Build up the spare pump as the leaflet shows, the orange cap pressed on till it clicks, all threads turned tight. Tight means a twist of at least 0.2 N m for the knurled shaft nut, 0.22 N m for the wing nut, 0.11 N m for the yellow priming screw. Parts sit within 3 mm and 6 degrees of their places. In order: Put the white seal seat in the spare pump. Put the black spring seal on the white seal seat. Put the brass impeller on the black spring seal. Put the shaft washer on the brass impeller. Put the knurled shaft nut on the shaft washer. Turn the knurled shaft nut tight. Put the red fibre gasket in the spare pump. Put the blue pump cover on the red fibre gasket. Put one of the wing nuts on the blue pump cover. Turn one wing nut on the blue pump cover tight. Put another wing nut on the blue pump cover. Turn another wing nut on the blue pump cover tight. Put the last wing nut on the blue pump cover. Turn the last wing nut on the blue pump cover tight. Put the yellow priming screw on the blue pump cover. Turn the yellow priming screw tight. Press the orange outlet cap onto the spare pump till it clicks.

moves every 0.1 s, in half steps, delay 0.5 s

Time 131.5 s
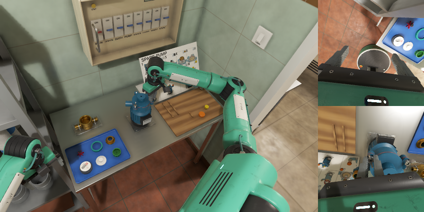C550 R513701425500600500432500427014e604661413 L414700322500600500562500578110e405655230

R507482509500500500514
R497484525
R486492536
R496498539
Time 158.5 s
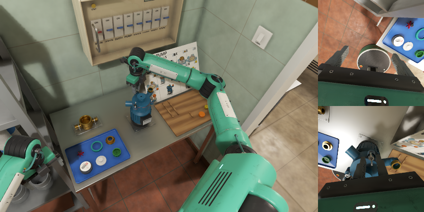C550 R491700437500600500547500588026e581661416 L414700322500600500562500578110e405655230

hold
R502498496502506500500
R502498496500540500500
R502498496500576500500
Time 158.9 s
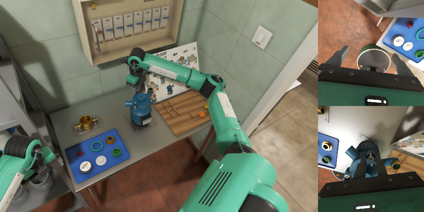C550 R491700437500600500548500588013e581661416 L414700322500600500562500578110e405655230

R500498496500596500500
R500498496500602500500
R500498496500602502500
R500498496500598502500
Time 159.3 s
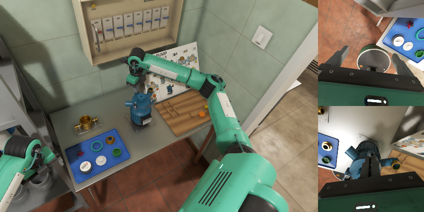C550 R491700437500600500549500587003e581661416 L414700322500600500562500578110e405655230

R500498496500578500500
R500498496500556500500
R500498496500532502500
hold
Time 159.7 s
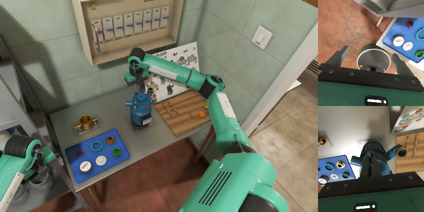C550 R491700437501600500590499543003e580662416 L414700322500600500562500578110e405655230

hold
R500498496500506500515
hold
hold
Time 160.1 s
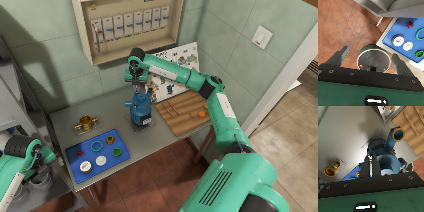C550 R491700437501600500600499491006e580663415 L414700322500600500562500578110e405655230

hold
R502494498
R504474498500500500500
R512454499500500500523
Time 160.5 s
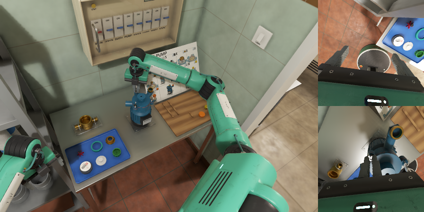C550 R491700437500600500599500486017e580663415 L414700322500600500562500578110e405655230

R538456502
R569476505
R594498510
R604514513
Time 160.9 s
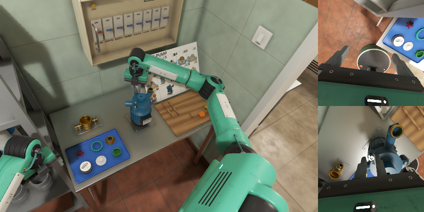C550 R491700437500600500599500484022e580663415 L414700322500600500562500578110e405655230

R608522513
R608526511
R604530511
R602536509
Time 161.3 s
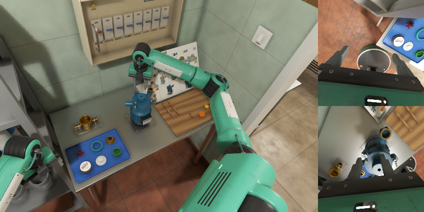C550 R498693438500600501599500484045e587660416 L414700322500600500562500578110e405655230

R602540509
R602542509
R600542511
R600542511
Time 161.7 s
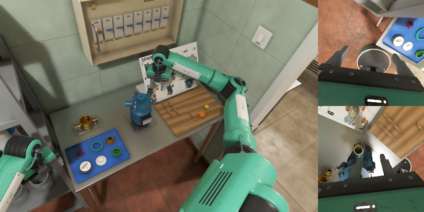C550 R521697441500600500599500484045e608660413 L414700322500600500562500578110e405655230

R600542509
R600544509
R600544509
R602542511
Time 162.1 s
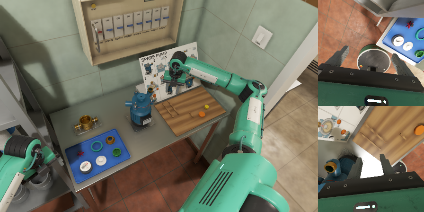C550 R542706444500600500599500484045e628658406 L414700322500600500562500578110e405655230

R600542509
R600544509
R600542509
R596542510502500500500
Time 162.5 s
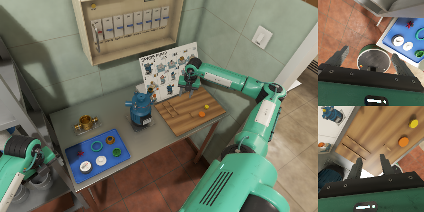C550 R563716447500600500599500484045e642652397 L414700322500600500562500578110e405655230

R577544508
R551542505
R524528501
R508512499
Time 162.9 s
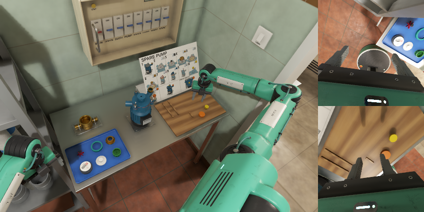C550 R584726450500600499599500484045e651645389 L414700322500600500562500578110e405656230

hold
hold
hold
hold
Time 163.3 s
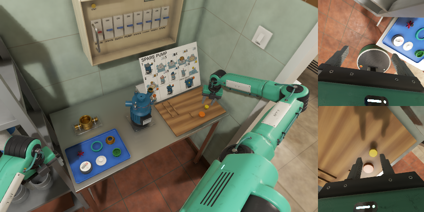C550 R600736452499600500599501484045e654641386 L414700322500600500562500578110e405656230

hold
hold
R498496498
hold
hold
